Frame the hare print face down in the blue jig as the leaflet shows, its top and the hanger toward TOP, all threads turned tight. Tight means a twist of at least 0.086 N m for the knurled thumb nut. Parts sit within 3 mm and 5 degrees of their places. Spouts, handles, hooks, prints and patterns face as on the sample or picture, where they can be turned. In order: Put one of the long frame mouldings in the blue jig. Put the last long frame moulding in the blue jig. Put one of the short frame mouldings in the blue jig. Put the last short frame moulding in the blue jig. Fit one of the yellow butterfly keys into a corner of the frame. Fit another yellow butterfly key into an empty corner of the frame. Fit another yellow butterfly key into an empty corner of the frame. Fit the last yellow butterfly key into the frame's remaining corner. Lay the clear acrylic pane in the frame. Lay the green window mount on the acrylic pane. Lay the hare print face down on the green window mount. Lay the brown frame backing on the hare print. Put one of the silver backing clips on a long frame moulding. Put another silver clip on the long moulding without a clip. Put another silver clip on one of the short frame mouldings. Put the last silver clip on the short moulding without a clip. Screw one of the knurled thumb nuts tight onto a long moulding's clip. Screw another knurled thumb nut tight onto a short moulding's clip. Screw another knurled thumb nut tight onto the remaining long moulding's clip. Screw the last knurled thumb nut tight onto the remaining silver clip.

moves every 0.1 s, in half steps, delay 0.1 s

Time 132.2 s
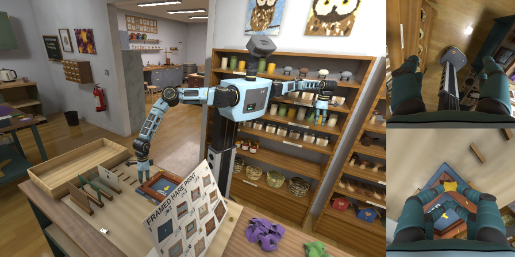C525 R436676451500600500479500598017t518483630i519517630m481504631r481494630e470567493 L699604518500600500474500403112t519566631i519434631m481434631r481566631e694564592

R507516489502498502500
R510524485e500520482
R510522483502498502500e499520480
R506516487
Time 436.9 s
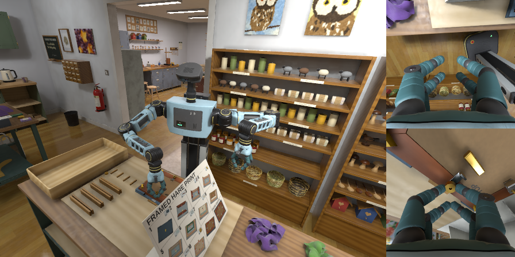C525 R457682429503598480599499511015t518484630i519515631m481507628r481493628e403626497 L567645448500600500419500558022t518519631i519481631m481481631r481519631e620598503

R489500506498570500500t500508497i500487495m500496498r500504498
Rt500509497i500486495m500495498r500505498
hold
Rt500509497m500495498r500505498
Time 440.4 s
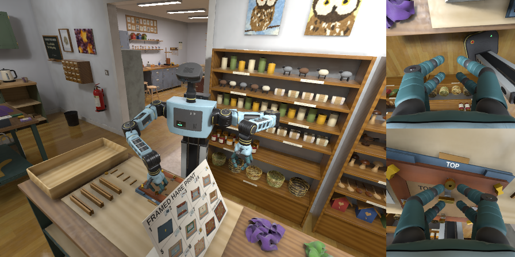C525 R457680438505598520403500524022t518481631i519519631m481519631r481481631e411620491 L567645447500600500419500558022t518519631i519481631m481481631r481519631e620598503

R478500499500346500500
R481498494500346500500
R483500490500346500500
R486498486500344500500
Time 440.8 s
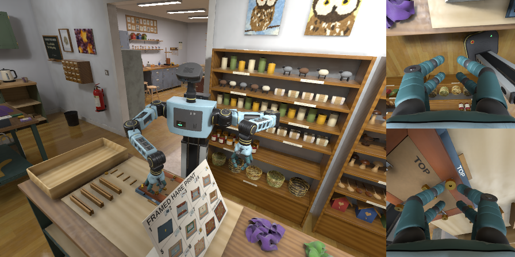C525 R453680437488598517419500441022t518481631i519519631m481519631r481481631e414617489 L567645448500600500419500558022t518519631i519481631m481481631r481519631e620598503

R488498484500344500500
R492500483500344500500
R496504482500344500500
R502506486500356500500
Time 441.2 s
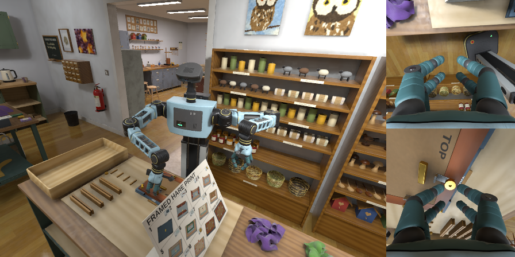C525 R452680433479598501494500400022t518481631i519519631m481519631r481481631e413614489 L567645448500600500419500558022t518519631i519481631m481481631r481519631e620598503

R504506487500378500500
R505506493500412500500
R504504497500450500500
hold
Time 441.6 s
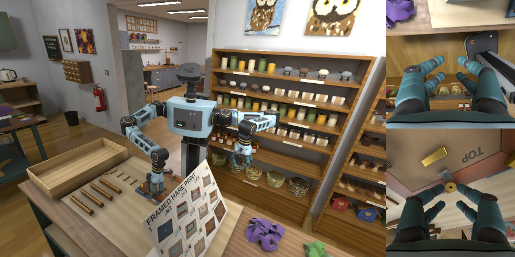C525 R452681431483598488557500418022t518481631i519519631m481519631r481481631e409612490 L567645448500600500419500558022t518519631i519481631m481481631r481519631e620598503

hold
R498498502
hold
Rt500504500i500495500m500495500r500504500
R498500502
R498502502500504500500r500504500
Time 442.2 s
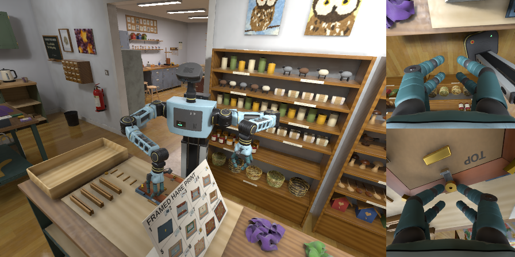C525 R453681431484598487561500421021t518482631i519519631m481518631r481482631e408612491 L567645448500600500419500558022t518519631i519481631m481481631r481519631e620598503

R497502505500526500500t500506497i500491496m500492497r500508497
R495502509500556500500t500512494i500482492m500485493r500516493
R494502513500596500500t500513495i500481492m500485493r500515493
R494500517500626500500r500510496
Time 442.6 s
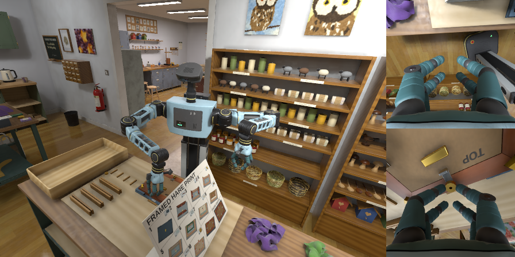C525 R452681431482598490551500414016t518485631i519517631m481509629r481491628e409612490 L567644448500600500419500558022t518519631i519481631m481481631r481519631e620598503

R499500522500646500500m500494497
R501500524500652500500t500511496i500484494r500505498
R507500521498654500500i500485494m500496498r500504498
R509500519500656502500t500510497i500486495m500497499r500503499
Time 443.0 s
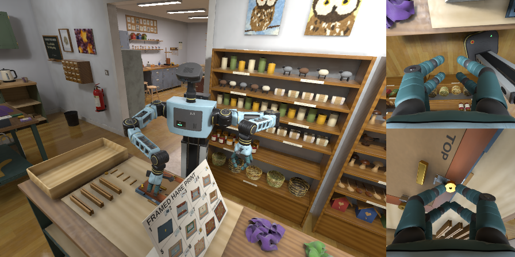C525 R452681434480598505478500402015t518485631i519516631m481506627r481494627e413615489 L567645448500600500419500558022t518519631i519481631m481481631r481519631e620598503

R512500516500656502500t500509497
R516500514500656500500i500487495m500498499r500502499
R517500510500654500500t500508497m500498499
R519500506500656500500i500488496r500501500
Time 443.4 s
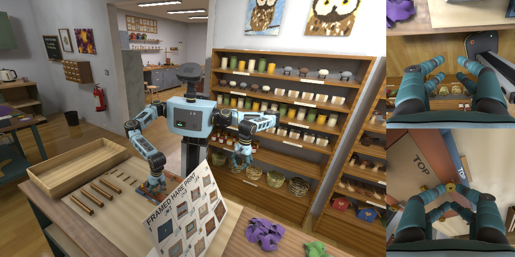C525 R454681437490598519411500454016t518485631i519516631m481507627r481493627e415617489 L567645448500600500419500558022t518519631i519481631m481481631r481519631e620598503

R518500502500656500500m500499500
R518500498500656500500i500489496
R517500492500656500500
R513500488500656500500t501507498r500501499
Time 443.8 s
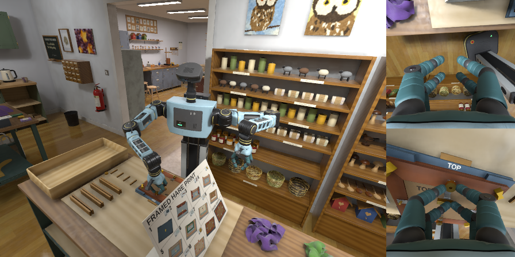C525 R458681437508598519408500539016t518485631i519516631m481507628r481493628e411620491 L567645448500600500419500558022t518519631i519481631m481481631r481519631e620598503

R510500485500656500500
R506500483500656498500
R502500482500656498500e473518522
R498502482500656498500
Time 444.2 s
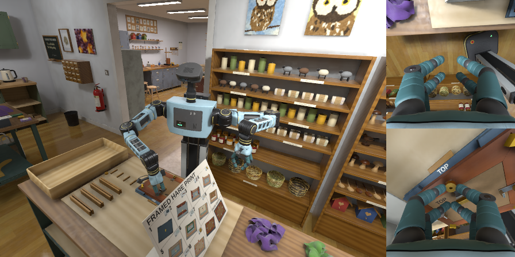C525 R460681434519598506472500596016t519485631i519517631m481507628r481493628e406622494 L567645448500600500419500558022t518519631i519481631m481481631r481519631e620598503

R494500483500654498500
R490500485500654498500
R486500488500656498500m500499500r500501500
R483500490500656498500
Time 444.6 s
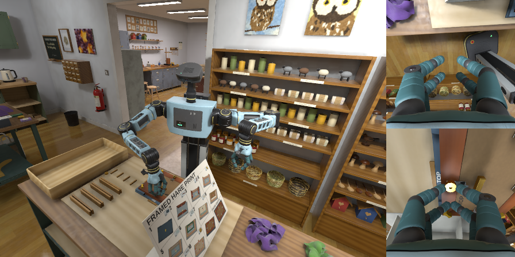C525 R460682431518598490546500589016t519485631i519517631m481507628r481493628e403625497 L567645448500600500418500558022t518519631i519481631m481481631r481519631e620598503

R481502494500656500500
R480502499500652500500i500490497r500501500
R482500502500634500500
R484500504498608498500t500506498m500500499r500499500
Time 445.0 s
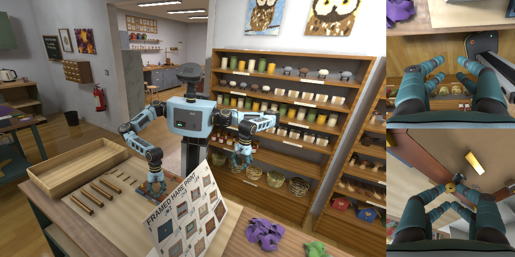C525 R456682429502598480599500511016t519485631i519517631m481507628r481493628e404626497 L567644448500600500419500558022t518519631i519481631m481481631r481519631e620598503

R491500505498570500500m500501500
R495500505500536500500i500491497
Ri500490497
Rt500507498m500499500r500501500
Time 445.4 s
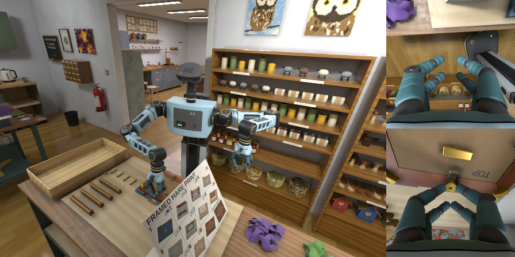C525 R454682429492598480593500462016t519484631i519517631m481508628r481492628e406628496 L567645448500600500419500558022t518519631i519481631m481481631r481519631e620598503

Ri500489496r500502499
hold
Rt500504499i500494498r500501500
Rt500500499i500501500m500501500r500499500
Rt500498500i500502500m500503500r500497501
Rt500497500i500503500m500504500r500496500
Rm500503500
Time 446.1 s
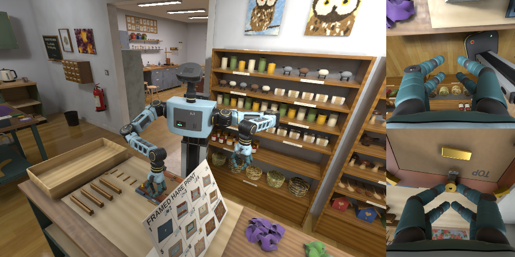C525 R454682429492598481592500461020t519483631i519518631m481509628r481491628e406628496 L567645448500600500419500558022t518519631i519481631m481481631r481519631e620598503

Ri500501500r500498500
Ri500499500m500504501r500496501
Ri500499500m500506502r500495502
Rm500506502r500494502
Rm500505502r500495502
